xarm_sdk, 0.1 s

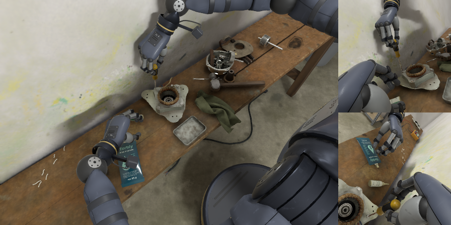R 595 93 194, 13 0 -99, -7 100 -1, 15, tips 15 32 124, 24 62 125, 6 61 125, -10 42 60, -21 41 54. L 484 263 126, 8 -57 -82, -66 58 -47, 31, tips 15 -24 124, 24 -69 125, 6 -70 125, -10 -40 66, -21 -39 60. Base. Camera 137 405 783, 41 -33 -85, -66 -75 -3
right.set_servo_cartesian([595.0, 93.3, 193.6, -179.6, 7.5, -175.9])
right.set_gripper_position(136)
right.move_thumb(14.6, 31.5, 124.3)
right.move_index(23.6, 62.3, 125.2)
right.move_middle(5.8, 61.4, 125.4)
right.move_ring(-9.8, 41.6, 60.0)
right.move_little(-21.3, 40.6, 54.5)
left.set_servo_cartesian([484.0, 263.4, 126.5, -150.2, -19.0, -142.0])
left.set_gripper_position(274)
left.move_thumb(14.8, -23.7, 124.3)
left.move_index(23.5, -69.4, 125.3)
left.move_middle(6.3, -69.9, 125.4)
left.move_ring(-9.7, -40.3, 65.9)
left.move_little(-21.5, -38.7, 60.0)
base.move(0.0, 0.0, 0.0)

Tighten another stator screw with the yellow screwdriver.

right.set_servo_cartesian([594.2, 92.1, 193.4, -181.0, 7.6, -188.1])
right.set_gripper_position(5)
right.move_thumb(14.2, 35.6, 123.3)
right.move_index(23.5, 60.6, 124.7)
right.move_middle(5.7, 57.8, 124.2)
right.move_ring(-9.9, 41.8, 59.7)
right.move_little(-20.9, 40.5, 54.5)
left.set_servo_cartesian([493.8, 254.6, 128.5, -148.5, -24.3, -141.1])
left.set_gripper_position(276)
left.move_index(23.2, -69.0, 125.3)
left.move_middle(6.3, -69.5, 125.3)
left.move_ring(-9.7, -40.3, 65.2)
left.move_little(-21.3, -38.7, 60.0)
base.move(0.0, 0.1, 0.0)
